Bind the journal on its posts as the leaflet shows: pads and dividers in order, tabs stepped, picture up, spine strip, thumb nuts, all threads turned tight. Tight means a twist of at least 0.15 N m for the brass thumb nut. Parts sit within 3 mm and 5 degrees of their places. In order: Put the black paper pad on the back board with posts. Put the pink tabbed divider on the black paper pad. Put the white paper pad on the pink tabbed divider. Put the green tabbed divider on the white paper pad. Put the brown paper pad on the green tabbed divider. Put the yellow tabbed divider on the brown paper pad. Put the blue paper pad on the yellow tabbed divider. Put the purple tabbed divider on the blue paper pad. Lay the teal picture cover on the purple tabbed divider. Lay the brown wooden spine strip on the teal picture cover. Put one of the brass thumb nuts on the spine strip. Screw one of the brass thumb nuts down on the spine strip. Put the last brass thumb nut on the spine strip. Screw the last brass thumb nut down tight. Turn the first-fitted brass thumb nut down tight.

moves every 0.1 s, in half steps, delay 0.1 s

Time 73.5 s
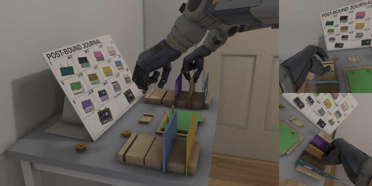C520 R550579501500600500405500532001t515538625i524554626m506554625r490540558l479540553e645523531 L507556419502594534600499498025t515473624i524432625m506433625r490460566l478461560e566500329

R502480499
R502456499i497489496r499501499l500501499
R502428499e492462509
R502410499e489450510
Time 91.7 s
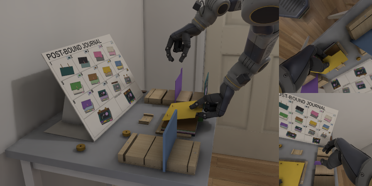C520 R533556495480594472419501558025t515527624i524567625m506567625r490540566l478539560e635502531 L542588450409530530474405515000t516460624i524447625m507448625r490457556l478458550e561501385

L502496499501496477500t500501500i500499500m500499500
L504498499497498473500t500502500i500498500m500498500e495488485
L501502497495500472500t500503500i500497500m500497500
L503504497493500473500t500504500i500496500m500496500
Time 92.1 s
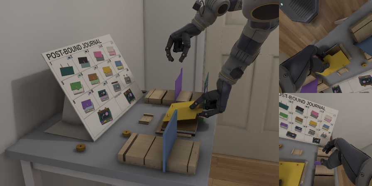C520 R533556495480594472419501558025t515527624i524567625m506567625r490540566l478539560e635502531 L543589450416546528456411515001t516462624i524445626m507446626r490457556l478458550e560499382

L511506496495500479500t500505500i500494500m500492500r500502504l500501503
L519504494496500487500m500494500
R501498497 L524502490497500492500r500502507l501502506
L530502488499500496500r500500504l501501503
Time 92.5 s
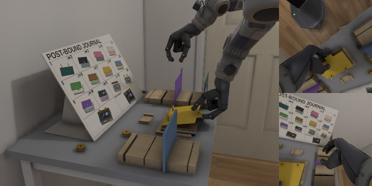C520 R533556495480594472419501558025t515527624i524567625m506567625r490540566l478539560e635502531 L545590449423559526444419519013t515467624i524439626m507439626r490459559l478459553e560500379

L528498488499500498500r500500504l501502503
L528494488499500498500l501501503
L526488489r500500502l500500502e498488501
Re497502499 L522478490t499504501i500496500m500496500r500500502l500500501e500480500
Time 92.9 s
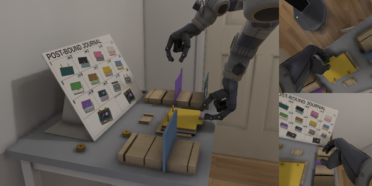C520 R533556495480594472419501558025t515527624i524567625m506567625r490540566l478539560e635502531 L552590447424560525443420519014t516467624i524439626m507438626r490459564l479462558e559500378

L512448492502496499500t499506501i500494500m500494500l500500501e499468492
L501422491504492499500t500505500r500501501e499456477
L495420491511478496500
L492434488517462494500
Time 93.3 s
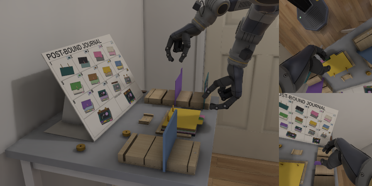C520 R533556495480594472419501558025t515527624i524567625m506567625r490540566l478539560e635502531 L553577445424560523441420514025t515473625i524433626m507433626r490460566l479461559e559492376

L487442486521454493500t500501500
L484448484523452492500e500480464
L482452483521452493500
L483456480521454493500
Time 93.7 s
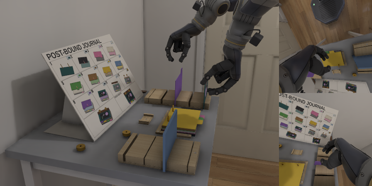C520 R533556495480594472419501558025t515527624i524567625m506567625r490540566l478539560e635502531 L550565442422563506438424480026t515474625i524433626m507432626r490460566l479461559e559487367

L480460477523454492500
L476464474523454494500e505488458
L476468472521454495500
L475472470521454493500
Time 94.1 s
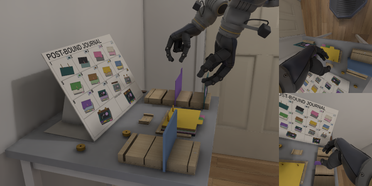C520 R533556495480594472419501558025t515527624i524567625m506567625r490540566l478539560e635502531 L545557436427567490447434447026t515474625i524433626m507432626r490460566l479461559e560484358

L473476469521454493500
L471480470521454493500e507498459
L471484470521454495500e509496459
L470486468521454495500
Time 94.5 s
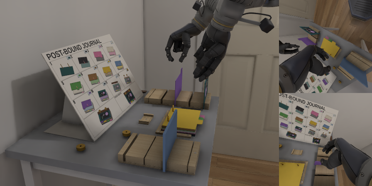C520 R533556495480594472419501558025t515527624i524567625m506567625r490540566l478539560e635502531 L539552429437574476467448421026t515474625i524433626m507432626r490460566l479461559e561483348

L471488465521454493500
L469492466523454492500
L469496466523454492500e511508465
L469498466521454493500
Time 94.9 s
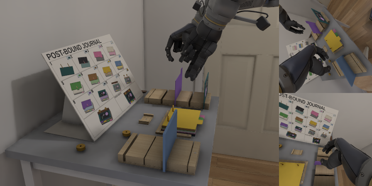C520 R533556495480594472419501558025t515527624i524567625m506567625r490540566l478539560e635502531 L532550422452582470496464407026t515474625i524433626m507432626r490460566l479461559e564485339

L472498467521454495500
L475502468521456495500
L475504468521456493500
L473506471521454493500e508510480
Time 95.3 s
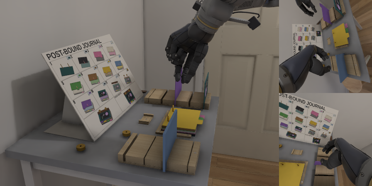C520 R533556495480594472419501558025t515527624i524567625m506567625r490540566l478539560e635502531 L526551415467589470528478406026t515474625i524433626m507432626r490460566l479461559e566487331

L476508472521454493500
L478510472521454495500
L481510475521454495500
L482512477521454493500
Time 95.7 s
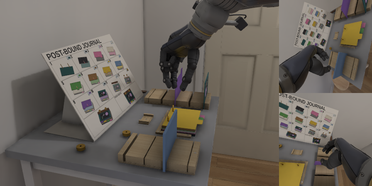C520 R533556495480594472419501558025t515527624i524567625m506567625r490540566l478539560e635502531 L521554409482595476559491419026t515474625i524433626m507432626r490460566l479461559e569490326

L485514480521454493500e504522488
L487516481521454493500e504518492
L490518484523454492500e505522490
L492516488521454493500
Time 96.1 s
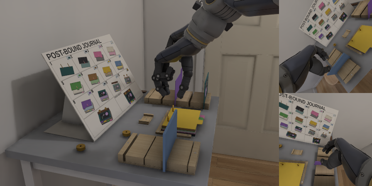C520 R533556495481594472419501558025t515527624i524567625m506567625r490540566l478539560e635502531 L518557405495599488583498444026t515474625i524433626m507432626r490460566l479461559e570495323

L496512493518462496500
L501512496514472497500
L501518497508484497500
L502526499
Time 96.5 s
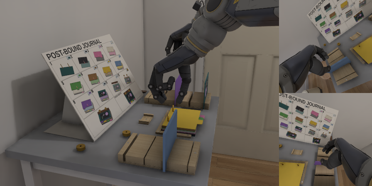C520 R533556495480594472419501558025t515527624i524567625m506567625r490540566l478539560e635502531 L517560404500600500594500467026t515474625i524433626m507432626r490460566l479461559e571500321

L503518501
L504504501500500500500
hold
L502498499
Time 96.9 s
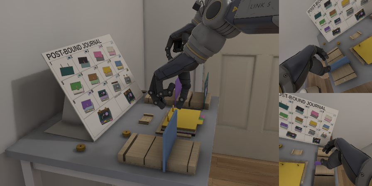C520 R533556495481594472419501558025t515527624i524567625m506567625r490540566l478539560e635502531 L517564404500600500595500468026t515474625i524433626m507432626r490460566l479461559e571503321

L502500499
L502512499
L502528499e497510505
L502542499e497516505
L504548499
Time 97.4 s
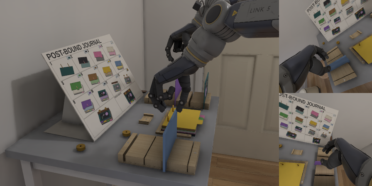C520 R533556495480594472419501558025t515527624i524567625m506567625r490540566l478539560e635502531 L517567404500600500595500468026t515474625i524433626m507432626r490460566l479461559e571504322

L504542499
L502532499
L502524499
L504516499t500495500i500506500m500505500
